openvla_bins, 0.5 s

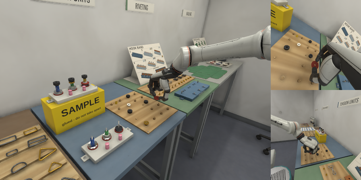R 120 45 830, -5 90 43, -55 -38 74, 15, tips 24 38 156, 25 88 157, 9 61 91, -14 59 82, -30 59 74. Camera 441, 5 -91 -42

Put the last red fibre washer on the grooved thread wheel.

68 150 60 129 110 119 2 127 128 127 128 128 128 128 129 127 128 129 127 128 128 127
